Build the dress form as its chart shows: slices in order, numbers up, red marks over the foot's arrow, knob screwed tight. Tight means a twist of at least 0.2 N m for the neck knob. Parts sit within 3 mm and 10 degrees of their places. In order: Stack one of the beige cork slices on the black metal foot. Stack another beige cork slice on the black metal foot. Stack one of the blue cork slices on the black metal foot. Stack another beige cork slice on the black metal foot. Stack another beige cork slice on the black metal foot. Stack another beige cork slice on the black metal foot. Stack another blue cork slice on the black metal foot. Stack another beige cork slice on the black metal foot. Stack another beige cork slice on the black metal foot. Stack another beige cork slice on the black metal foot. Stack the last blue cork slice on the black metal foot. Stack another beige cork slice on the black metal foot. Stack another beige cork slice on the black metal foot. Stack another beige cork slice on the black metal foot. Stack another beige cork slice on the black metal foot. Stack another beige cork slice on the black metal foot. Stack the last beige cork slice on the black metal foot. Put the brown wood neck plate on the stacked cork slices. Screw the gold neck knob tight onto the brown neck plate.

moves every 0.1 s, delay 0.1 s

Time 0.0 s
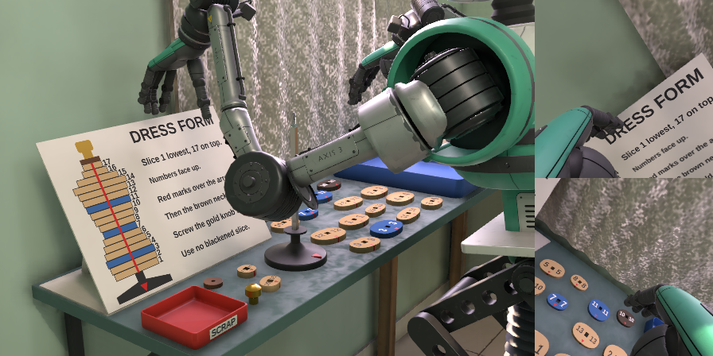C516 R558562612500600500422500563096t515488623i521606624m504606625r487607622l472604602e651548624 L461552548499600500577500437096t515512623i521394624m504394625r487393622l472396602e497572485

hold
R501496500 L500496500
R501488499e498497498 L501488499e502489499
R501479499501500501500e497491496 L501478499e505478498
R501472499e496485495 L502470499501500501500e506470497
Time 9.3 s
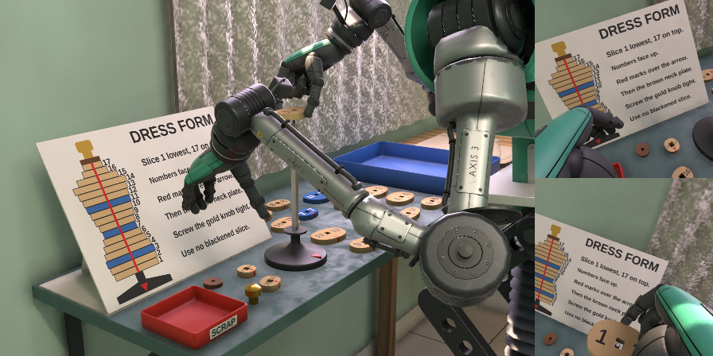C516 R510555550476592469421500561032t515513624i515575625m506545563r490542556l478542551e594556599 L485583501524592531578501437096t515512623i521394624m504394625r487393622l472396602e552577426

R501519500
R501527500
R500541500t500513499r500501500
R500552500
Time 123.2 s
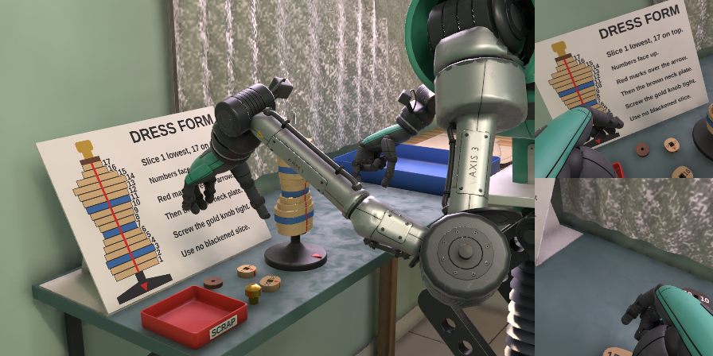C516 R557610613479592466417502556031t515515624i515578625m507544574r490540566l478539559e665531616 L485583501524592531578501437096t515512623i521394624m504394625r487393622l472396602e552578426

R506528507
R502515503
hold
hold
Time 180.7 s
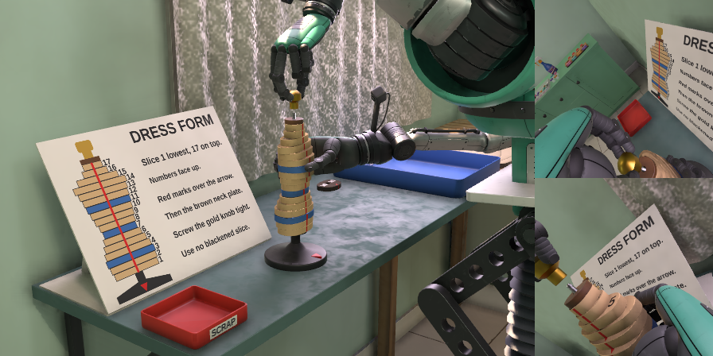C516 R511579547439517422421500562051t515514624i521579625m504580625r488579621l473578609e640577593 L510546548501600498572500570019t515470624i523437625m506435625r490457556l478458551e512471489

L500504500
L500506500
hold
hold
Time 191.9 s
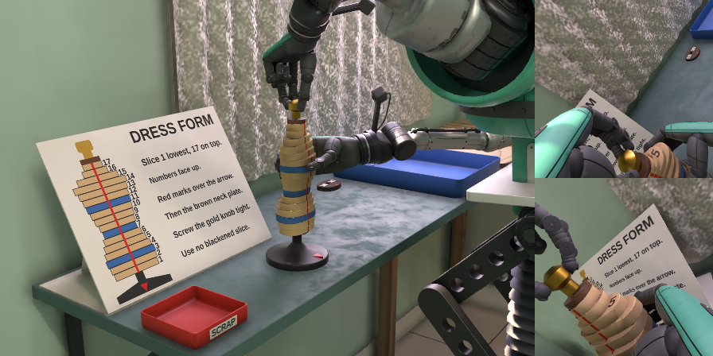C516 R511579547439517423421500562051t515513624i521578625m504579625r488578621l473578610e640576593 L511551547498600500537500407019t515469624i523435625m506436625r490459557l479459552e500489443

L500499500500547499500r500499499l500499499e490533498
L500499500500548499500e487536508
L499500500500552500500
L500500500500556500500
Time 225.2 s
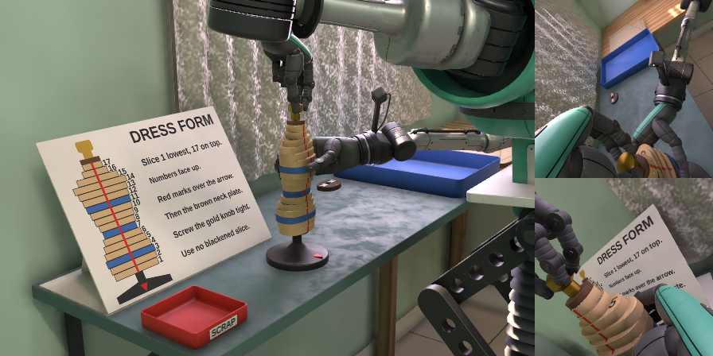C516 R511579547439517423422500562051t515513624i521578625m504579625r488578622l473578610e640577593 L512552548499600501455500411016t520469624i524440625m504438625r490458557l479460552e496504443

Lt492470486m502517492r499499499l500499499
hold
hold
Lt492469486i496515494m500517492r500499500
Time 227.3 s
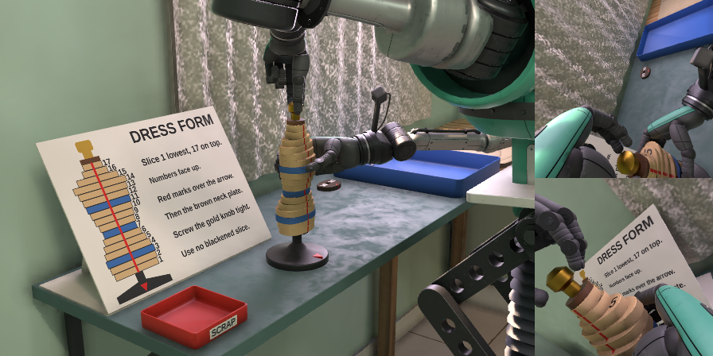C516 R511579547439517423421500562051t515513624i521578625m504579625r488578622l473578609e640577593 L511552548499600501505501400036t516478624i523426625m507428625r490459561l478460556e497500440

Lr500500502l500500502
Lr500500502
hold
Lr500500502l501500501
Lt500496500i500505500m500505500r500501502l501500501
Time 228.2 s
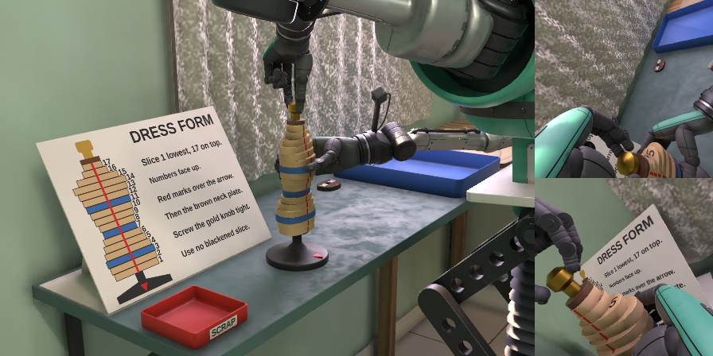C516 R511579547439517423421500562051t515513624i521578625m504579625r488578622l473578609e640577593 L511552548499600500516500401025t515474624i523434625m506434625r490460566l479461559e498498441

Lt500497500i500505500m500499500
Lt500501500i500501500m500501499
Lt501489497i499505498m500507497r500500499l500500499
Lt502479493i498510496m500513495r500500497l500500497
Rt502522497r500498500 Lt502478493i498512496
L500499499500506500500m499512495r500500497
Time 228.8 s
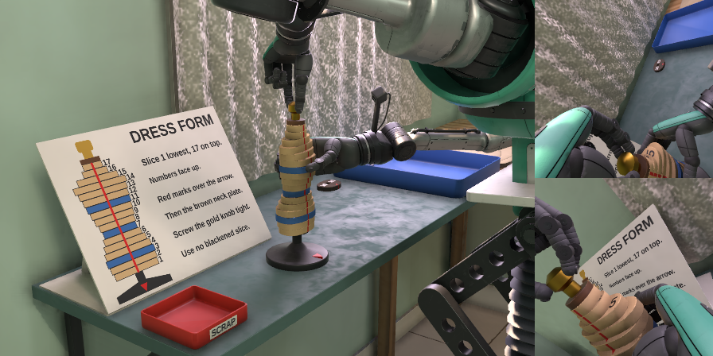C516 R511579547439517423421500562051t515513624i521578625m504579625r488578622l473578609e640577593 L511552548499600500516500401019t515471623i523438625m507436625r490460564l479461557e498498441

L500499499500518500500r500500497l501499498
L500500499500527500500t502478492i499512496m499513495l501499498
L500500499500530500500t501475491i498514495m500514494r500500497l501499498
L500499499501523500500t499472489i498516494m500515494l500500498
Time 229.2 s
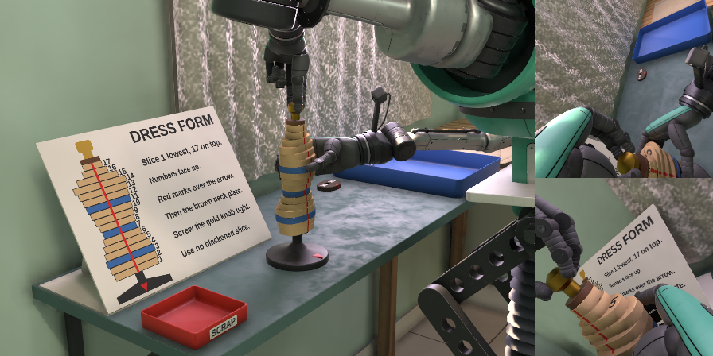C516 R511579547439517423421500562051t515513624i521578625m504579625r488578622l473578609e640577593 L511552548499600500490500400018t519470623i524438625m505437625r490460561l479460555e497500440

L501499500501513500500t497471488m500515493r500499497l500500498
Lt495472488i498517493l500500498
Lt494472488r500499498l500499498
hold
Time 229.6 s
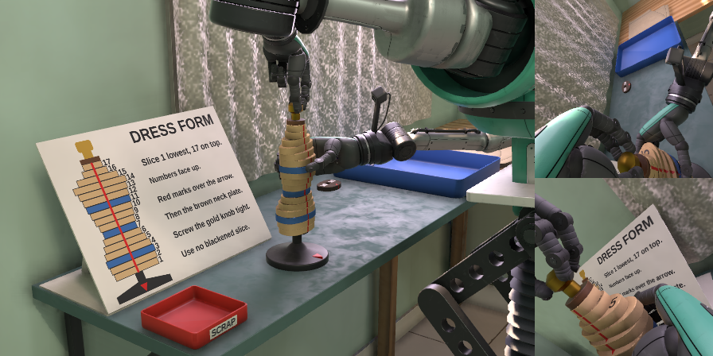C516 R511579547439517423421500562051t515513625i521578625m504579625r488578622l473578609e640577593 L511552548499600501474501403016t521469623i525439625m504438625r490459557l478459552e497502441

L501499500500501500500t493472488i496515494r500499499
L501499500499507500500
L500499500500512500500
L500499500500511500500t492472488r499499499l500499499
hold
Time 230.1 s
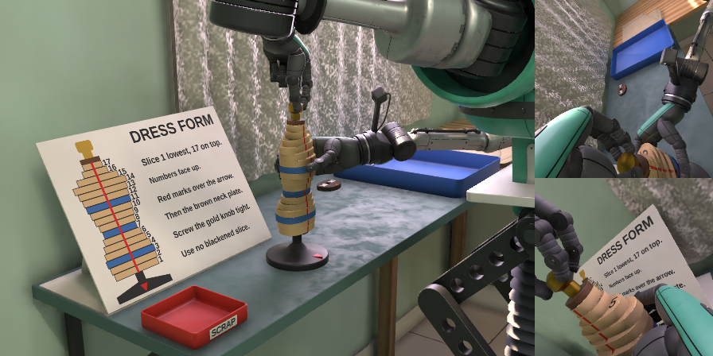C516 R511579547439517423421500562051t515513625i521578625m504579625r488578622l473578609e640577593 L511552548499600500467500406016t521469623i524439625m504438625r490458557l478459551e496503442

Lt490473488
hold
Lt489473488m502515493
L500499500500503500500
L500499500500507500500t487473488e499499503
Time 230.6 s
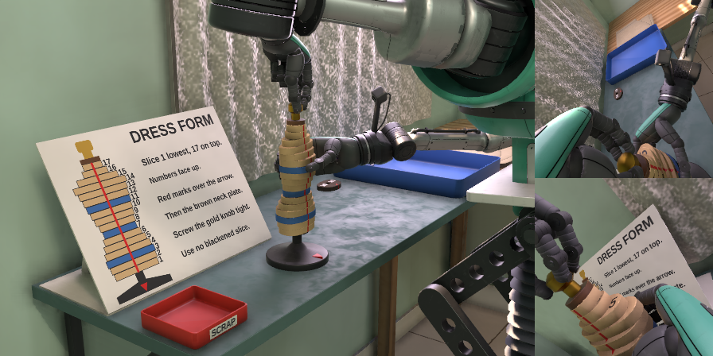C516 R511579547439517423421500562051t515513625i521578625m504579625r488578622l473578609e640577593 L511552548499600501463500407016t522469623i523439625m505438625r489457556l478458551e496503442

L500499499500508500500
Lt485472488i498515495m500514494
Li498512495m499515493
hold
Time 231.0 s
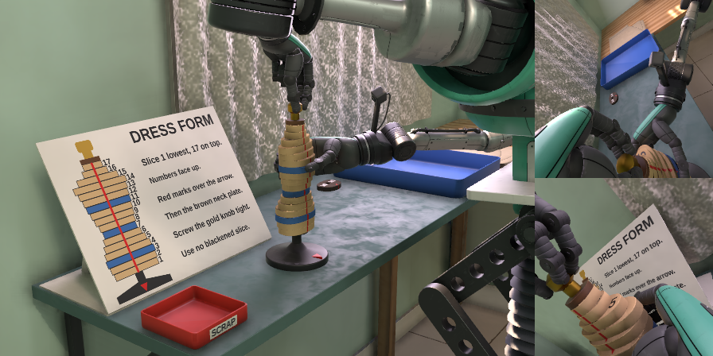C516 R511579547439517423422500562051t515513625i521579625m504579625r488578622l473578609e640576593 L512551548500600501457500410015t520469624i523440624m507437625r489457556l478458551e496503443

hold
hold
hold
Rt500515498i499492499m501495499r500498500 L499500501500497500500t491480492i499508498m500512495
Rt500504500i500498500m500499500r500499500 L499500501500493500500t497494499i500502500m500504499
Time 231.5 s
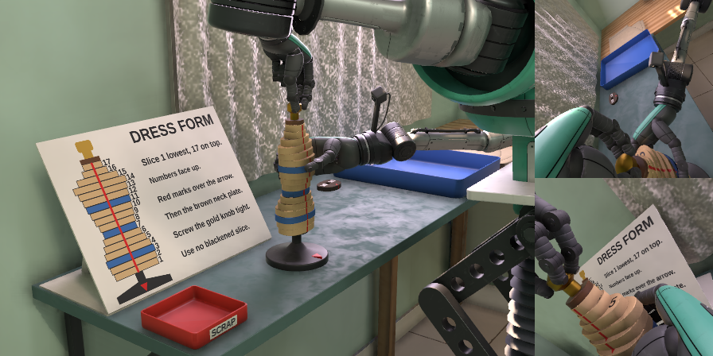C516 R511579547439517423422500562051t516514625i521579625m504580625r488578622l473578609e640576593 L512551548500600501457500410015t519469624i523441624m506436625r489457556l478458551e496503443

R501500501t500499500i500501500m500501500r500501500l500501500 L499500500500492500500t500501500i500499500m500499500
Rt500499500i500501500m500501500r500502500l500502500 L499500500500493500500t500501500i500498500
R501499502t500498500i500502500m500502500r500502500l500503500 L498500500500494500500t500501500i500498500m500499500
R502499503t500498500i500502500m500502500r500503500l500503500 L498499500500496500500t499502500i500498500m500498500
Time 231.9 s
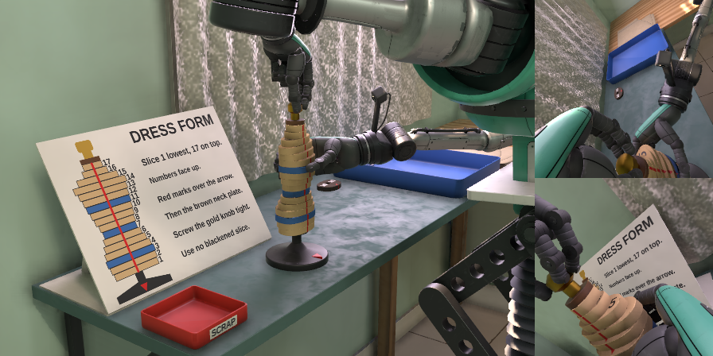C516 R511579547439517423421500562054t515511625i521581625m503581625r488580622l473579610e640576593 L512551548500600501466501406019t520471624i523439624m506434626r489457556l478458551e496503442

R504499506t500494500i500506500m500506500r500507500l500508500 L498493499t498506500i500493500m500494500r500501502l500501501
R508498510t500490499i500511500m500511500r500512500l500509499 L498485496500498500500t496513500i500485500m500488499r500501504l500501503
R514496518t500487500i500514500m500514500r500514500l500511497 L495477488499491499500i500483500m500491500l501502506
R520494525t500491500m501509500l500508497 L492474478499482497500t497506500i500491500r500501506l501501504e512495475
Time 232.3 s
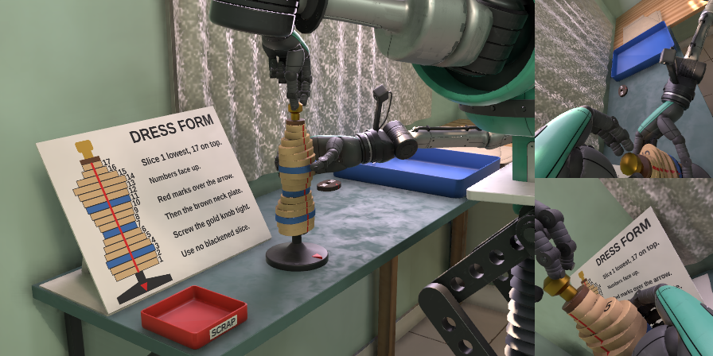C516 R513579549439517423421500562067t515505625i521587625m503588626r488587622l472587609e642574595 L511549547500600501470501405033t518477624i524431625m506428625r490458558l478459552e497502441

R526493532 L489477471499475495500i500499500
R528492536i500501500 L487483467500471494500r500499503l500500502
R527492535 L486489467500469494500r500500502
R523493531 L486494467500469494500r500500502
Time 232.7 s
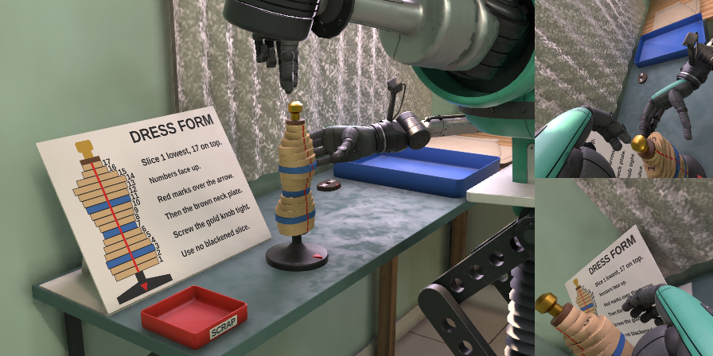C516 R522576561439517423421500562085t515496625i521597625m504596626r488597622l472595607e652565603 L507540537505600501500501400046t515483624i524423625m506423626r490459563l478460556e502503429

R518495524 L486497467500469494500r500501502l500500501
R513496517 L486499466501470495500l501500501
R507498509 L487500465502471495500
R503499503 L487501465502474496500
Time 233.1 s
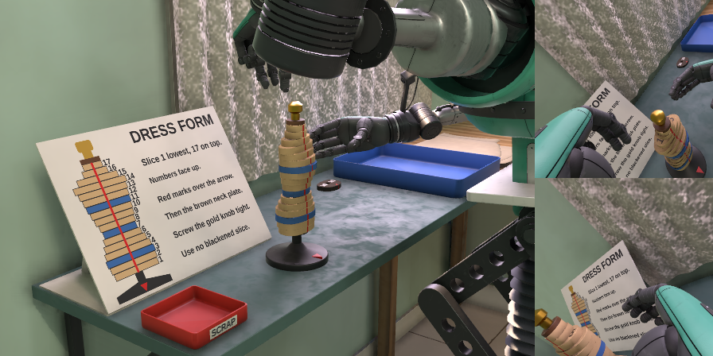C516 R530574572439517423421500562085t515496625i521597625m504596626r488597622l472595606e660555608 L502538524512599507542501409045t515483624i524423625m506423626r490460565l478460558e511511416

L489502470501480497500l500501501
L491502478501486498500
L495502488500493499500
hold
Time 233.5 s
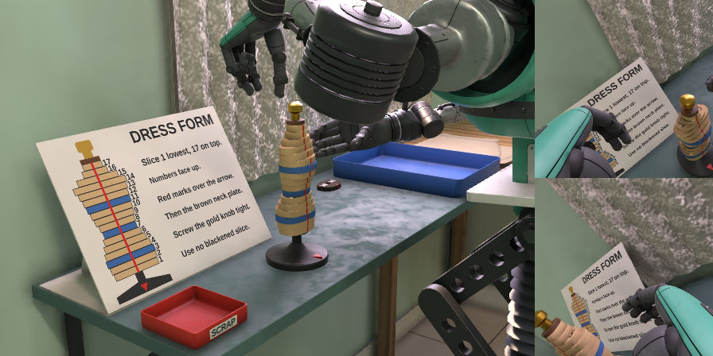C516 R531574572439517422421500562085t515496625i521597625m504596626r488597622l472595606e660554609 L498539512514598514566501425045t515483624i524423625m506423626r490460566l478461559e520519407

L500500500499500500500
hold
hold
hold
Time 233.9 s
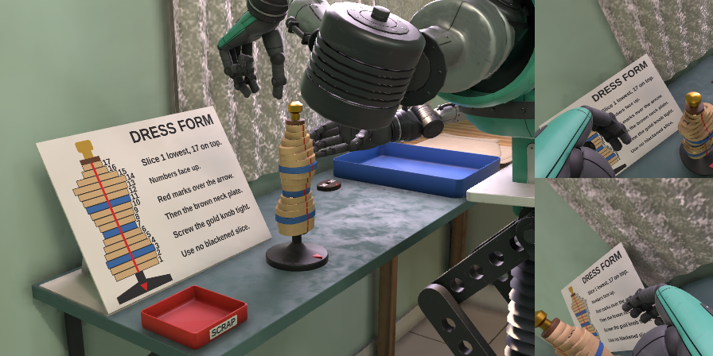C516 R530574572439517422421500562085t515496625i521597625m504596626r488597622l472595606e660554609 L497539511514598514568501427045t515483624i524423625m506423626r490460566l478461559e520520407

hold
hold
hold
hold
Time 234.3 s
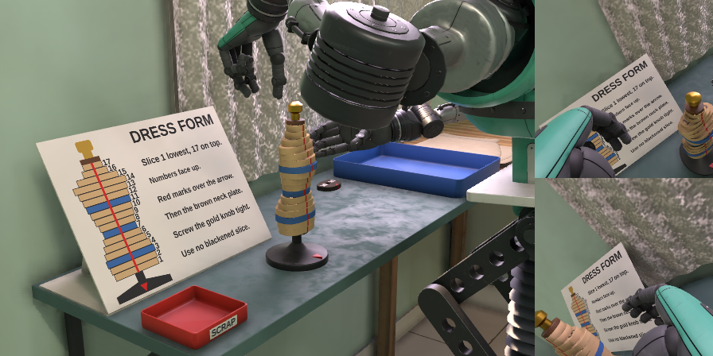C516 R530574572439517422421500562085t515496625i521597625m504596626r488597622l472595606e660554609 L497539511514598514568501427045t515483624i524423625m506423626r490460566l478461559e520520407

hold
hold
hold
hold
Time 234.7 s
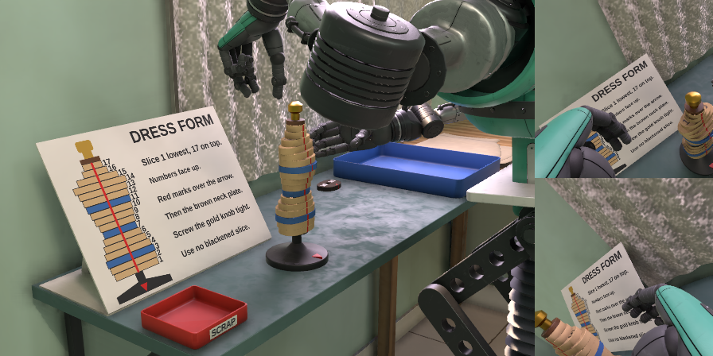C516 R530574572439517422421500562085t515496625i521597625m504596626r488597622l472595606e660554609 L497539511514598514568501427045t515483624i524423625m506423626r490460566l478461559e520520407

done
